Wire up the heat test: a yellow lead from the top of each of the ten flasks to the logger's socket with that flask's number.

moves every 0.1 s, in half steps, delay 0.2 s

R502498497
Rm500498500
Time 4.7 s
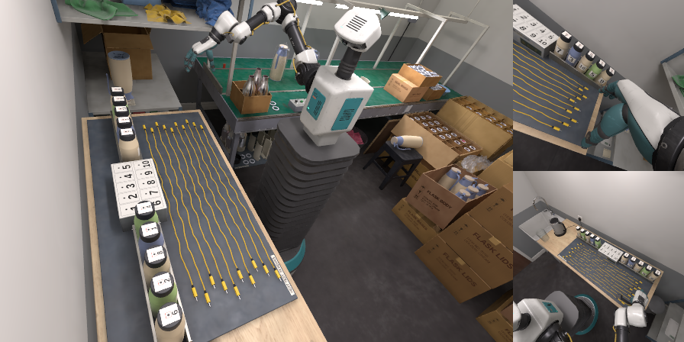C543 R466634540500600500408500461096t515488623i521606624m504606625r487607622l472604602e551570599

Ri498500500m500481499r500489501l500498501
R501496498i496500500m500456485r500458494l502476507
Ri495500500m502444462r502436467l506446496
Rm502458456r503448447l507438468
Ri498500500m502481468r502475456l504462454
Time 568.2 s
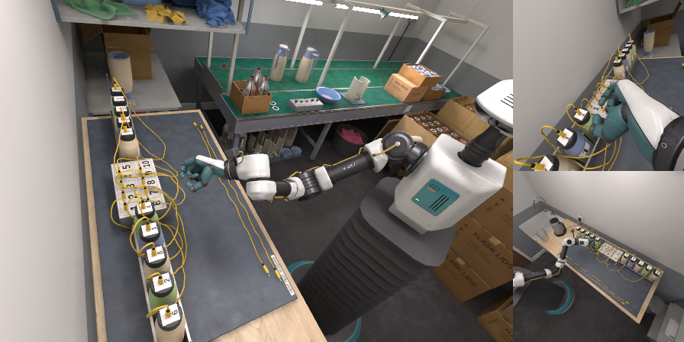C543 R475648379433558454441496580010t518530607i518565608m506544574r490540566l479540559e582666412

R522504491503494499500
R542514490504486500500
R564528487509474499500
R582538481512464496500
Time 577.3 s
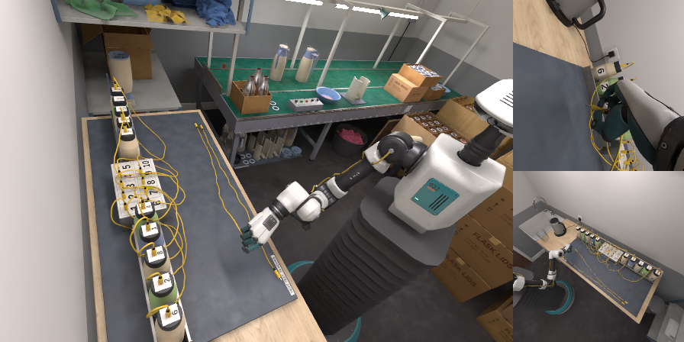C543 R527684357443582500465477409000t518538606i519558607m507545563r490543556l478542551e612689423

R458474510525476543500
R456474509524478545500
R460476509523480542500
R467480509519482535500
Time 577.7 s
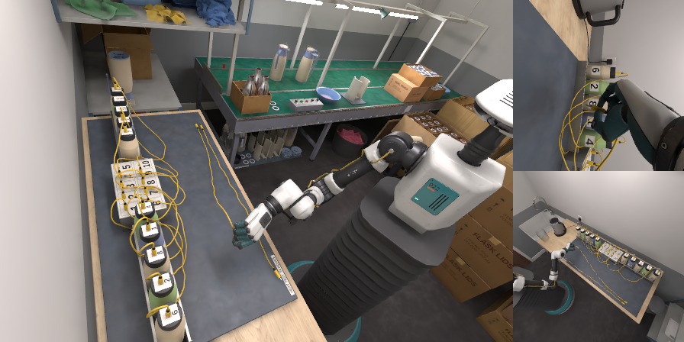C543 R516678359421561502487486402000t518538605i519559608m507545563r490543556l478542551e609687427

R472482507516484527500
R479484505511488521500
R486488503506494513500
R496492500502498505500
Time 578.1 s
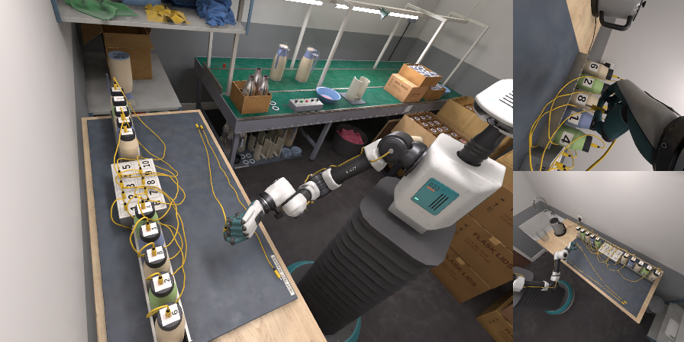C543 R508674361409541498502498400000t518538605i519559608m507545563r490543556l478542551e606685432

hold
hold
hold
hold
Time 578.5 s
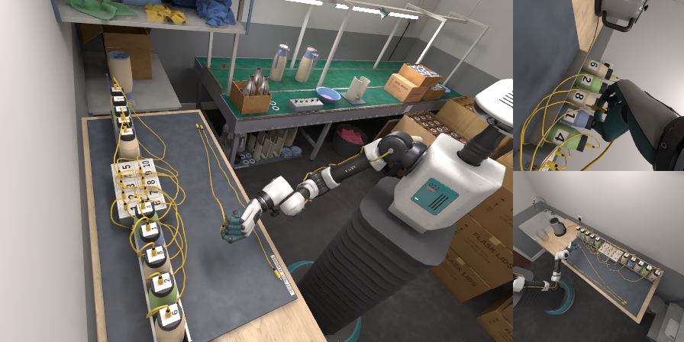C543 R507673361407537497504500400000t518538605i519559608m507545563r490543556l478542551e604684434

B500499500
B500496500
B499491500
B499486500
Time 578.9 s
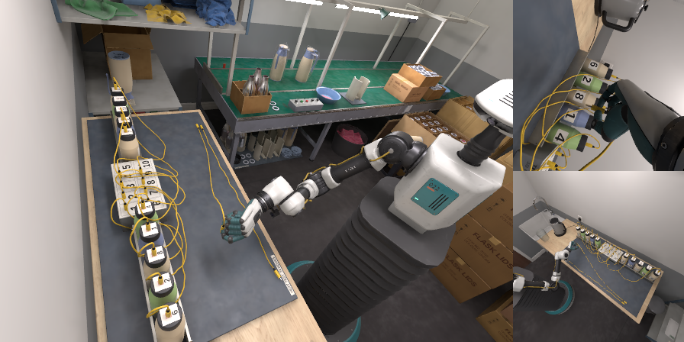C543 R507673361407537497504500400000t518538605i519559608m507545563r490543556l478542551e604684434

B499482500
B498477500
B498473500
B498469501
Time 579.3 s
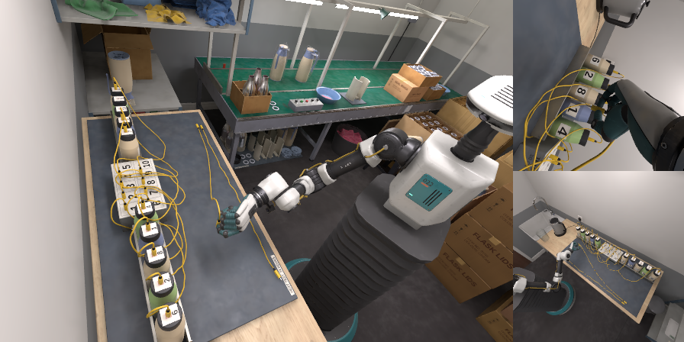C543 R503673365407537497503500400000t518538605i519559608m507545563r490543556l478542551e600684438

B497466501
B497462500
B497460500
B497458500
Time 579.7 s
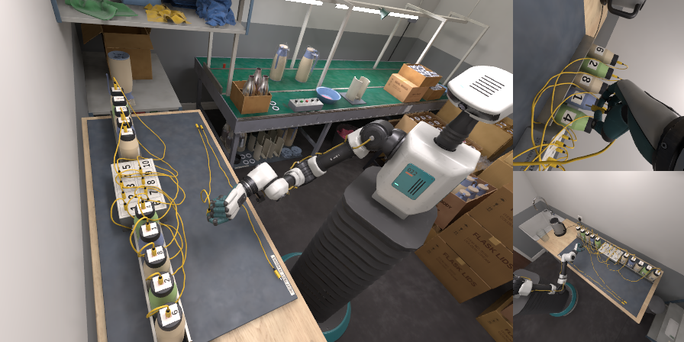C543 R493673377407537497504500400000t518538605i519559608m507545563r490543556l478542551e592684448

B496454501
B496453501
B496451501
B496450500
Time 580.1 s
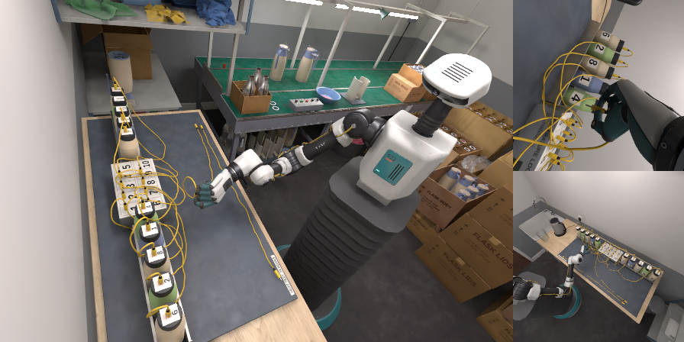C543 R481673391407537496504500400000t518538605i519559608m507545563r490543556l478542551e580684462

B496450500
B497450500
B497450501
B496451501
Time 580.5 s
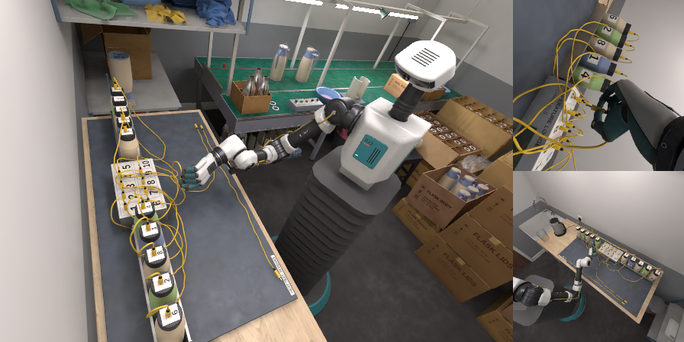C543 R466673408407537496504500400000t518538605i519559608m507545563r490543556l478542551e565684479

B496452500
B497454500
B497455500
B497458501
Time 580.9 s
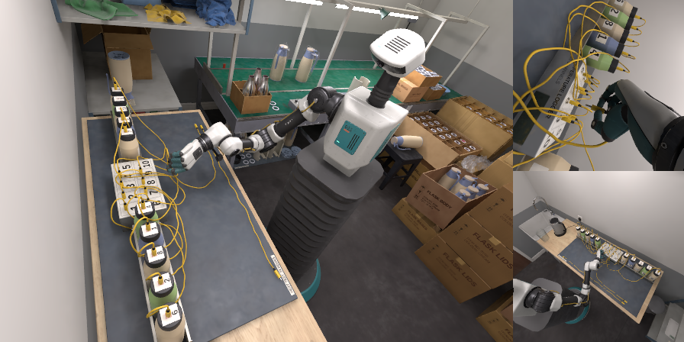C543 R452673424407537496504500400000t518538605i519559608m507545563r490543556l478542551e551684494

B497461501
B497464500
B497468500
B498472500
